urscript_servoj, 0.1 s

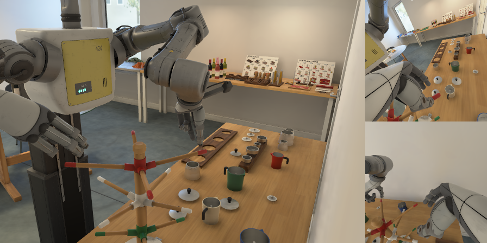R joints -20 81 30 111 -71 56 -155, 463 -401 493, 5 64 -77, 100 -9 -1, 58, tips 13 14 134, 26 88 136, 7 88 135, -11 43 71. L joints 108 10 -95 72 123 -109 -144, 579 -50 402, 15 15 -98, 69 -72 0, 30, tips 15 -28 134, 26 -74 135, 7 -74 135, -11 -44 72. Torso joints 903. Base. Camera 905 -744 727, -45 83 -34, 87 48 2
servoj([-0.3466, 1.4051, 0.5250, 1.9379, -1.2312, 0.9783, -2.7044]) # right
rq_move(113) # right
set_thumb([0.013, 0.014, 0.134]) # right
set_index([0.026, 0.088, 0.136]) # right
set_middle([0.007, 0.088, 0.135]) # right
set_ring([-0.011, 0.043, 0.071]) # right
servoj([1.8841, 0.1695, -1.6608, 1.2535, 2.1472, -1.9065, -2.5144]) # left
rq_move(182) # left
set_thumb([0.015, -0.028, 0.134]) # left
set_index([0.026, -0.074, 0.135]) # left
set_middle([0.007, -0.074, 0.135]) # left
set_ring([-0.011, -0.044, 0.072]) # left
set_torso([0.903])
set_base([0.000, 0.000, 0.0000])

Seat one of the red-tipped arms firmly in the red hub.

servoj([-0.3460, 1.4054, 0.5246, 1.9368, -1.2306, 0.9788, -2.7049]) # right
rq_move(111) # right
set_thumb([0.012, 0.014, 0.134]) # right
servoj([1.8764, 0.1649, -1.6639, 1.2511, 2.1403, -1.9008, -2.5139]) # left
rq_move(181) # left
set_middle([0.007, -0.073, 0.135]) # left
set_ring([-0.010, -0.043, 0.071]) # left
set_base([0.000, 0.000, -0.0001])
